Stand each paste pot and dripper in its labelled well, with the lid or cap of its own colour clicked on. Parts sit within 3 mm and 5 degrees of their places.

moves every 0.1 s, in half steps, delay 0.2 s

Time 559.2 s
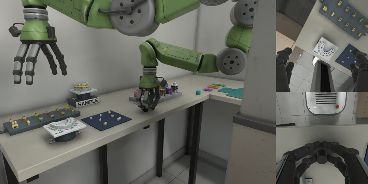C515 R511571450499600500429500429000t518491643i518506642m482517646r482482646e585518428 L430525388501600500523500597126t518574647i518426647m482426647r482574647e499486364

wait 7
R504482501
R507460506
R517438523
R530430543
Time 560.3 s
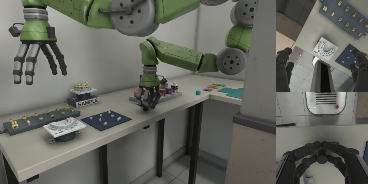C515 R512569450500600500429500429000t518491643i518506642m482517646r482482646e585517428 L430525388501600500523500597126t518574647i518426647m482426647r482574647e499486364

R545444566
R555466583
R559480588
R561484591
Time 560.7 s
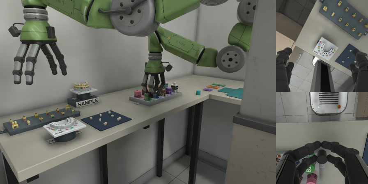C515 R519556461499600500429499429000t518491643i518506642m482517646r482482646e585515428 L430525387501600500523500597126t518574647i518426647m482426647r482574647e499486364

R561484591
R561486591
R561486591
R561484591
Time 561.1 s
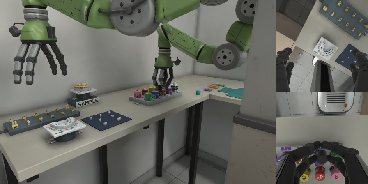C515 R531553481499600499429498429000t518491643i518506642m482517646r482482646e584514428 L430525388501600500523500597126t518574647i518426647m482426647r482574647e499486364

R561484591
R561486591
R561486591
R559486584
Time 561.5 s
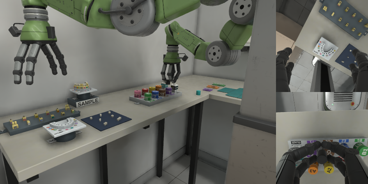C515 R544550500499600499429498429000t518491643i518506642m482517646r482482646e580511435 L430525388501600500523500597126t518574647i518426647m482426647r482574647e499486364

R543494563
R529502541
R515502521
hold
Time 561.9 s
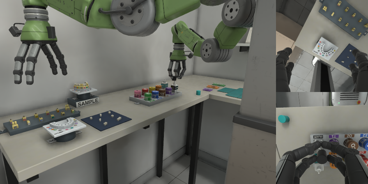C515 R555549516499600499429499429000t518491643i518506642m482517646r482482646e578509445 L430525388501600500523500597126t518574647i518426647m482426647r482574647e499486364

hold
hold
hold
hold
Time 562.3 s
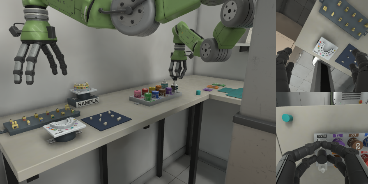C515 R556549517499600500429499429000t518491643i518506642m482517646r482482646e578509447 L430525388501600500523500597126t518574647i518426647m482426647r482574647e499486364

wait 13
R501508496
R501518496
R501526496
R501528498
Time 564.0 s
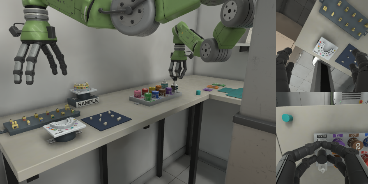C515 R556550517499600500429500429000t518491643i518506642m482517646r482482646e578509447 L430525388501600500523500597126t518574647i518426647m482426647r482574647e499486364

R501520498
R501508498i500500501
R502502499t500497501i500504502m500492497r500508497
Rt500490503i500511504m500500499r500501500
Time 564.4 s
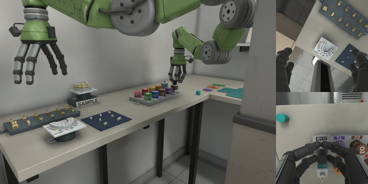C515 R556555517499600500429499429000t518491643i518506642m482517646r482482646e578511446 L430525388501600500523500597126t518574647i518426647m482426647r482574647e499486364

Rt500487504i500516504m500505501r500495501
Rt500489502i500514503m500506501r500494501
Rt500494501m500506501r500494501
Rm500503500r500497500
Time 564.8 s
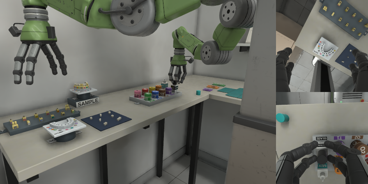C515 R556555517499600500429500429017t518482646i518515645m482519646r482481646e578511446 L430525388501600500523500597126t518574647i518426647m482426647r482574647e499486364

Rm500501500
Rr500501500
hold
hold
R501478498
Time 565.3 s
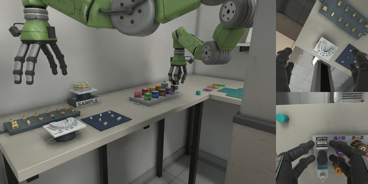C515 R556555517499600500429500429031t518476647i518523647m482524646r482476646e578511446 L430525388501600500523500597126t518574647i518426647m482426647r482574647e499486364

R501460498t500503500i500497500m500498500r500503500
R501470498t500505500i500495500m500495500r500505500
Rt500505500r500505500
Rt500505500i500495500m500495500r500505500
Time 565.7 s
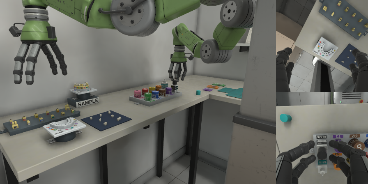C515 R556550517499600500429500429029t518478647i518522647m482523646r482478647e578510446 L430525388501600500523500597126t518574647i518426647m482426647r482574647e499486364

Rt500505500i500495500m500495500r500505500
Rt500505500i500495500m500495500r500505500
Rt500505500i500495500m500495500r500505500
Rt500505500i500495500m500495500r500505500
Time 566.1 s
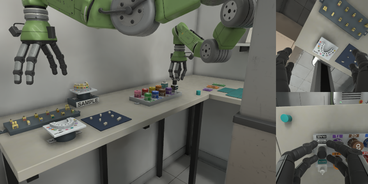C515 R556550517499600500429500429016t518485647i518516647m482517646r482484647e578509447 L430525388501600500523500597126t518574647i518426647m482426647r482574647e499486364

Rt500503500i500496500m500495500r500504500
Rt500503499i500496499m500496499r500504499
R502500499t500506497i500491496m500491496r500509496
R502512499t500500501i500499500m500499500r500501500
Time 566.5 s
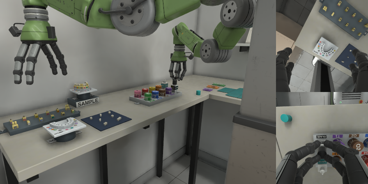C515 R556550517499600500429500429005t518490647i518511647m482511647r482489647e578509447 L430525388501600500523500597126t518574647i518426647m482426647r482574647e499486364

R501522498t500498501r500498501
R501524498
R501530496m500503502r500496502
Rm500504503r500496503
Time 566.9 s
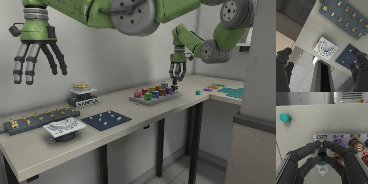C515 R556552517499600501429500429002t518491647i518509646m482508644r482493644e578510446 L430525387501600500523500597126t518574647i518426647m482426647r482574647e499486364

R502528499r500495504
Rm500505504
Rm500506505r500494505
Rr500493505
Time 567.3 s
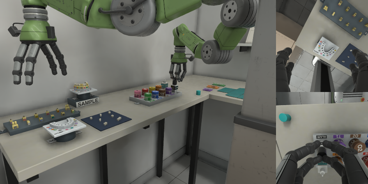C515 R556552517498600502429500429004t518490647i518509646m482507644r482493644e578511446 L430525387501600500523500597126t518574647i518426647m482426647r482574647e499486364

R502526499m500507505
R502508501m500508505r500492505
R504492501t500497500i500504500m500512505r500488505
R514484502t500491500i500510500m500519504r500480504
R529486501t500486500i500514500m500524501r500476501
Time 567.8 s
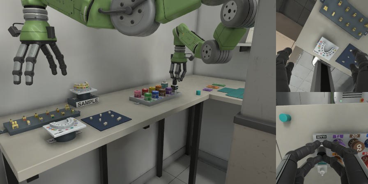C515 R556551517499600501429500429004t518490647i518509646m482509647r482491647e578510446 L430525387501600500523500597126t518574647i518426647m482426647r482574647e499486364

R555502502t500487500i500513500m500512498r500488498
R580522504m500503497r500498497
R591534508t500497500m500497498
R594538510r500503499
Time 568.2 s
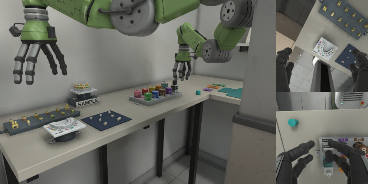C515 R564551518499600500429499429032t518475647i518523646m482529648r482470648e580509446 L430525388501600500523500597126t518574647i518426647m482426647r482574647e499486364

R592538512501500498500
R586536510
R569528506
R547518502
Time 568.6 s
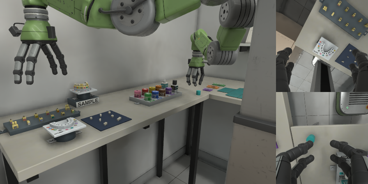C515 R584559521499600500429499429036t518474647i518526646m482527647r482474647e584511445 L430525388501600500523500597126t518574647i518426647m482426647r482574647e499486364

R523508500
hold
R501498498
hold
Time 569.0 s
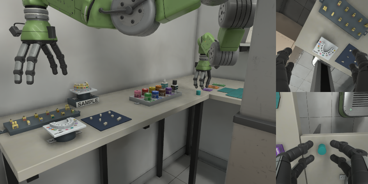C515 R593563521499600500429499429036t518474647i518526646m482527647r482474647e586512446 L430525388501600500523500597126t518574647i518426647m482426647r482574647e499486364

R501502498
R501514498
R503528497t500503500i500498500m500497500r500503500
R503536497t500509500i500492500m500491500r500509500
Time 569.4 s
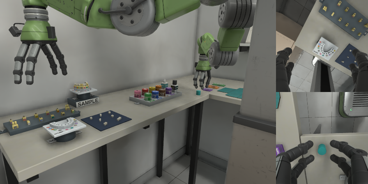C515 R593563521500600500429500429036t518474647i518526646m482527647r482474647e586512446 L430525388501600500523500597126t518574647i518426647m482426647r482574647e499486364

R501536498t500512500i500489500m500487500r500512500
R500524500t500503500i500498500m500497500r500502500
R501512498t500503498i500494498m500493497r500506497
Rt500505497i500491496m500489495r500511495
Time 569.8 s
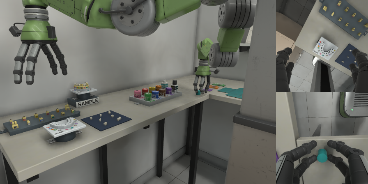C515 R593571521500600500429500429019t518483647i518518647m482519647r482481647e586513445 L430525388501600500523500597126t518574647i518426647m482426647r482574647e499486364

Rt500509496i500487495m500485494r500515494
Rr500514495
Rt500503499
hold
